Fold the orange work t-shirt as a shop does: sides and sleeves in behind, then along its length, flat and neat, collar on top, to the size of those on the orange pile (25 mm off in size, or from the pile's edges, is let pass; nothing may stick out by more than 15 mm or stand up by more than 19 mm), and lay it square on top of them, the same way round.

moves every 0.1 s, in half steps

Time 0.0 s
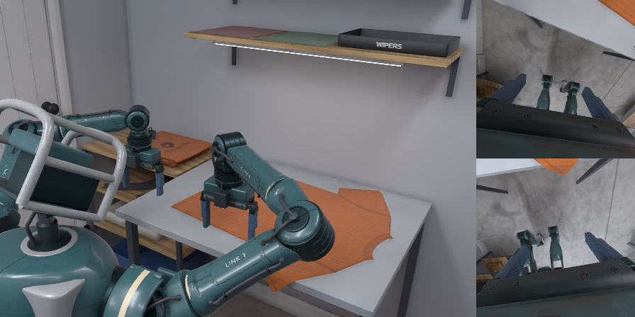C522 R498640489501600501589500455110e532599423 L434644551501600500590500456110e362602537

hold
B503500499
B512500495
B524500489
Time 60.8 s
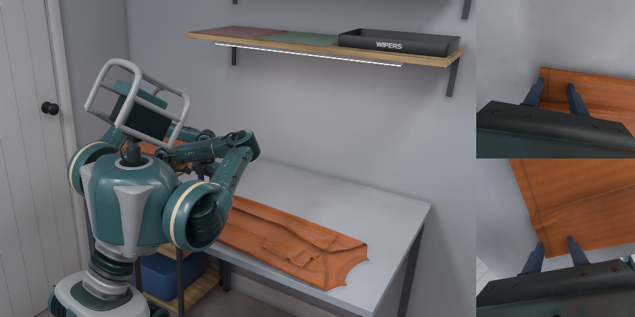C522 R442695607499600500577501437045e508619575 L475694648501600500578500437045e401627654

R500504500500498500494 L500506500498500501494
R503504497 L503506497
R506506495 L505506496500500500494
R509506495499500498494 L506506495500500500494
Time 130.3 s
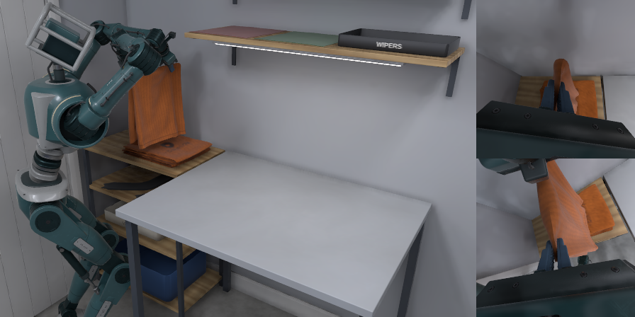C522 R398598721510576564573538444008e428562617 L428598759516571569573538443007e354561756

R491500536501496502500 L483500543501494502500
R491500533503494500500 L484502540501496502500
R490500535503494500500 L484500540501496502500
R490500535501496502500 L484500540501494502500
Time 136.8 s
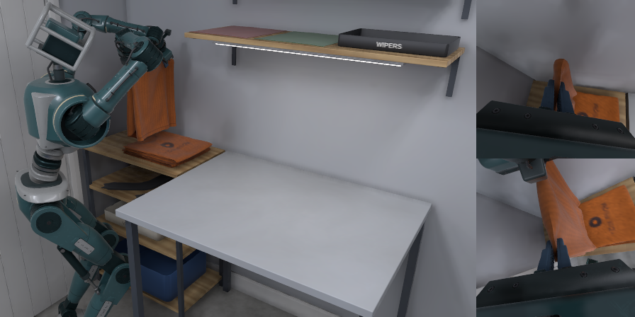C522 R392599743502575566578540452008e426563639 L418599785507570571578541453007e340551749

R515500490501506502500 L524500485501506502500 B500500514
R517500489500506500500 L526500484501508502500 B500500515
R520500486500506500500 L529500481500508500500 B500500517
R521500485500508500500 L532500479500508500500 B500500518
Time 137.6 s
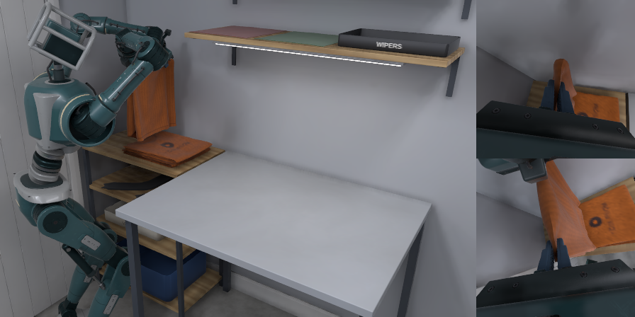C522 R392599743501575567578541453008e431563641 L418599785507570571578541453007e340552745

R526500484500510500500 L539500475500510500500e527506488 B500500523
R527500483500510500500 L541500474500510500500e525506487 B500499524
R527500480500508500500 L541500471500510500500 B500499524
R529498478500510500500 L541498471500510500500 B500499524
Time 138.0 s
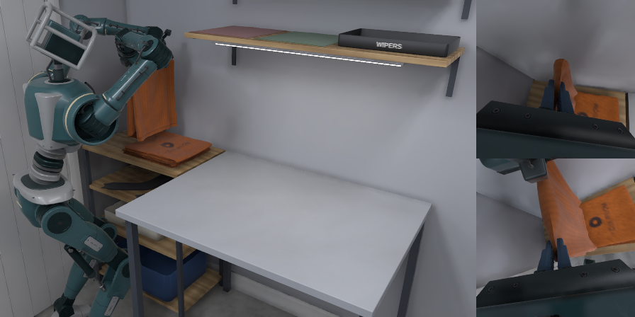C522 R392599743502575567578541453008e434563643 L418599785507570571578541452007e340554743

R527500483500510500500 L541500474500510500500 B499500524
R526500481500510500500 L541500474501510502500 B499500524
R526500481500510500500 L541498471503510500500 B500500524
R529500481500510500500 L542500472500510500500e527508483 B500499524
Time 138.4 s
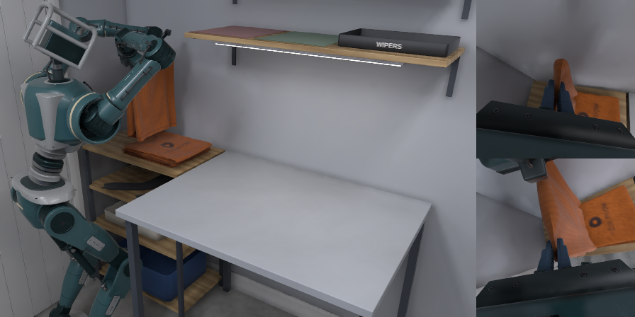C522 R392599743502575567578540452008e436563646 L418599785507570571578541453007e339556741

R527500483500508503500 L541500474500510500500 B500499524
R524500482501508502500e505498475 L538500474500508500500 B500499523
R521500482500508500500 L536500475500508500500 B500500521
R523500484500508500500 L535500479500508500500 B499500520
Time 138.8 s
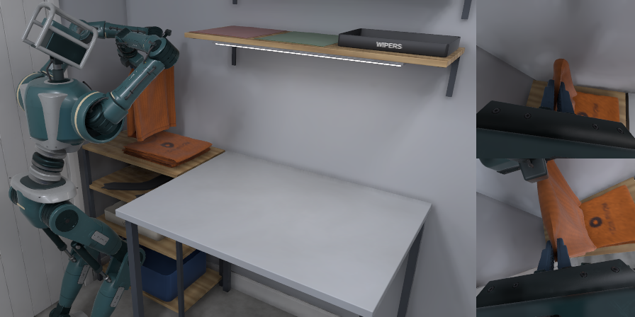C522 R392599743501574567578541453008e439562647 L418599785506570571578541453007e340558738

R521500485500508500500 L533498477502508499500 B499500520
R521500485500508500500 L532500479502508499500 B500499519
R520500486500508500500 L530500480501508502500 B500499517
R519500489500506500500 L528500484501506502500 B500500515
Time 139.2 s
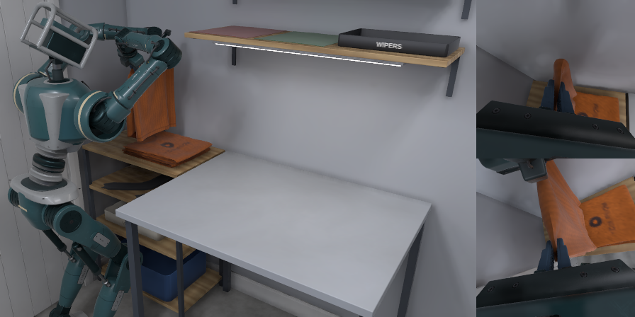C522 R392599743502575566578541452008e441563649 L418599785507570571578541452007e340560737

R515498490500504500500 L523500484500506500500 B500500514
R511498491500504500500 L518500487e512504490 B500500512
R512500493500504500500 L517500489500504500500e513502487 B500500511
R512500493501504502500 L517498489501504502500 B500500509
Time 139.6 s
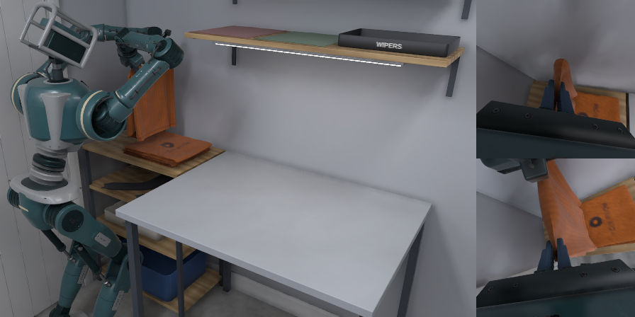C522 R392599743501575566578540453008e442563651 L417599785507570571578541453007e340561735

R508500494 L512498493 B500499507
R505500496500502500500 L509500495500502500500 B500499505
L505500496
L502500499 B500500501
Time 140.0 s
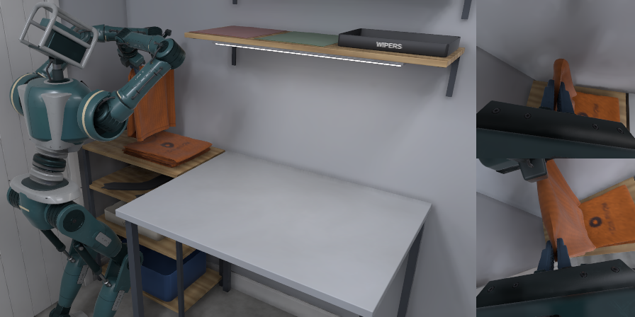C522 R392599743501575566578541453008e443564652 L418599785507570571578541453007e340562734

hold
hold
hold
hold
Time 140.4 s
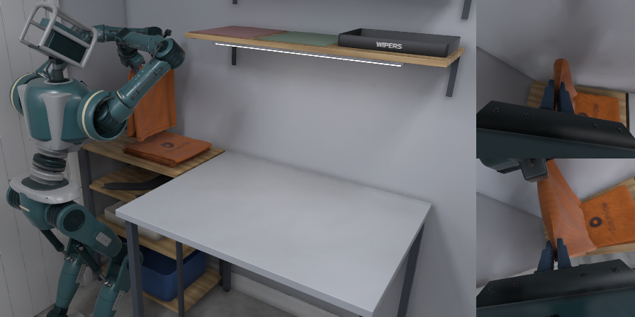C522 R392599743501575566578541453008e443563652 L418599785507570571578541453007e340562734

hold
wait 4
R493502504503500503500 L493502504503500503500
R486504509504500507500 L486504509504500507500e495502509
R478506514506500510500 L478504514506500510500e490502519
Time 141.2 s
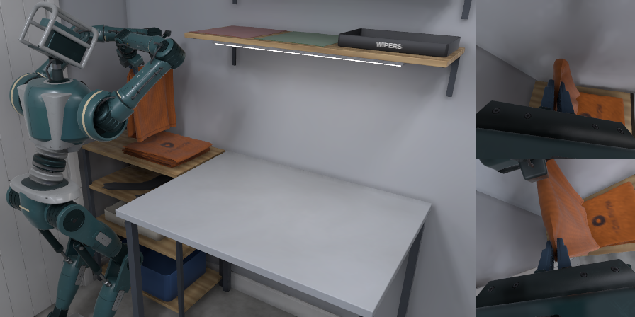C522 R390599744499574568577544453008e443564652 L416599786504569572577544453007e339562735

R470506517509500514500 L470506517509500514500e485502523
R469506519510500515500 L467506520509500514500e484504524
R469506519508500516500 L467508520507500515500e484506524
R469506519507500515500 L469508519508500516500e485506523
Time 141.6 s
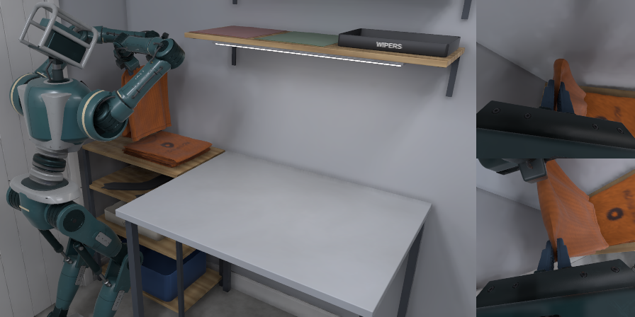C522 R383601749491569572571555456008e443564655 L409601791498564576571555456007e336563740

R469508519509500514500 L469506519510500515500
R469508519510500515500 L469506519509500514500
R470506517510500515500 L469506519509500514500
R476504515507500512500 L475506513507500512500
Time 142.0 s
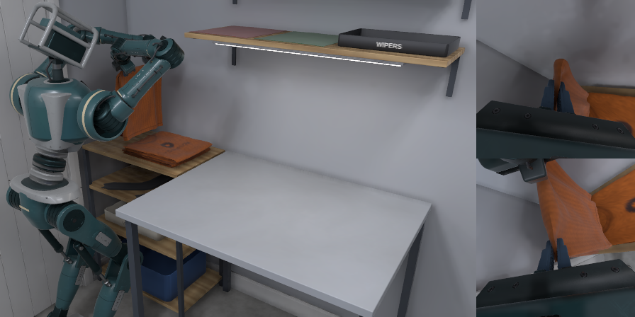C522 R377603753485563576565564460008e442565659 L402603794492559581565564460007e333563743

R482502510505500509500 L482504510505498509500
R491500505 L491500505e496504508
L498500501501500502500
hold
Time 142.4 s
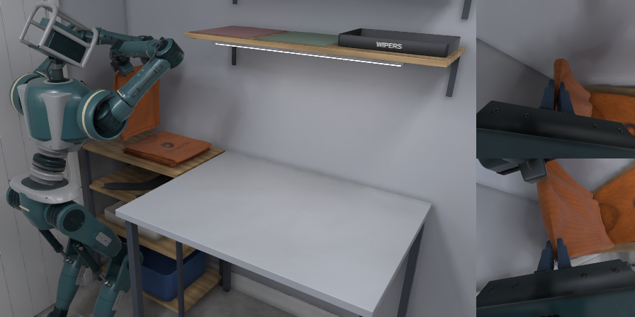C522 R375603754483561577563567461008e441565661 L400603796490557581564567461007e332563744

R500500500 L500500500
hold
hold
hold
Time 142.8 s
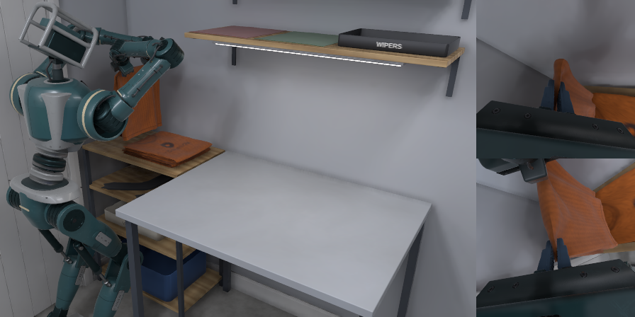C522 R375603754483561577564567461008e441565661 L400603796490557581564567461007e332563744

R501500502
hold
hold
hold
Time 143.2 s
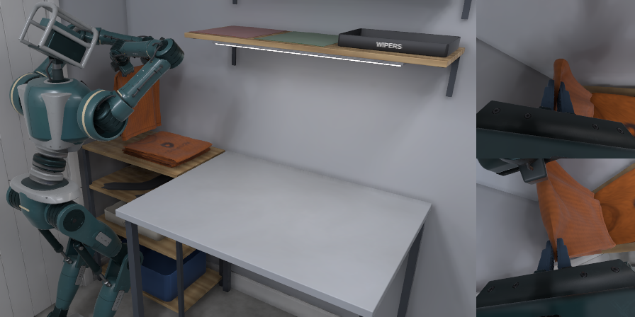C522 R375603754483561577564567461008e441565661 L400603796490557581564567461007e332563744

hold
hold
hold
Le503492487
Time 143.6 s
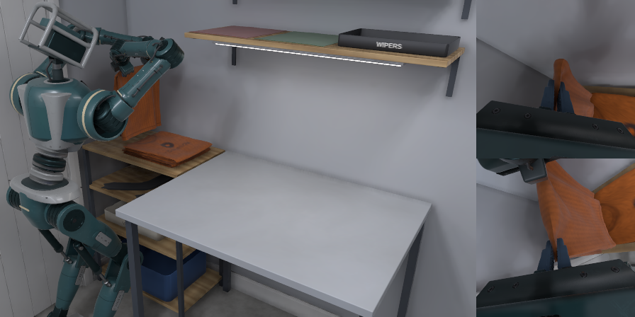C522 R375603754483561577564567461008e441565661 L400603796490557581564567461007e332563744

Le506484469
Le509478458
Le511478457
Le511482457
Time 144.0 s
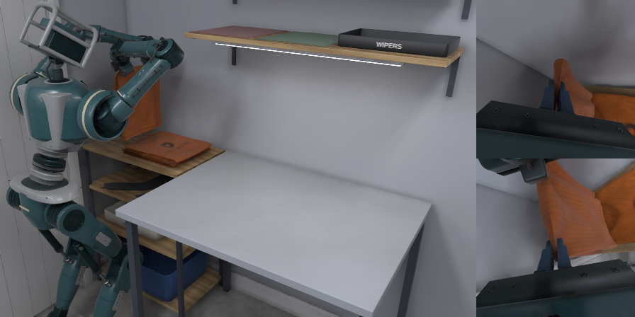C522 R375603754483561577564567461008e441565661 L401603795490557582564567461007e334559737

hold
hold
hold
hold
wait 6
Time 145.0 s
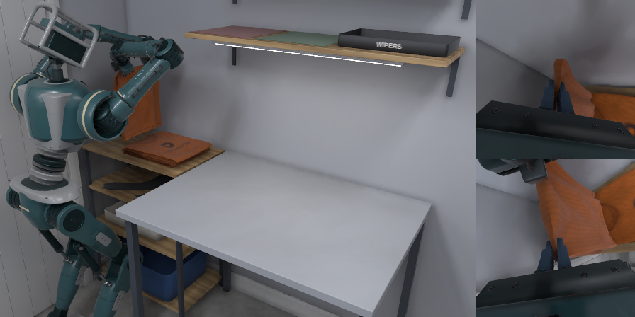C522 R375603754483561577564567461008e441565661 L401603795490557581564567461007e334558733

R493500504501500502500 L493500504501500502500
R485500507503500503500 L486500509503500503500
R478498511504500505500 L479498512504500505500e484498516
R476498515504500507500 L475500513504500507500e479502528
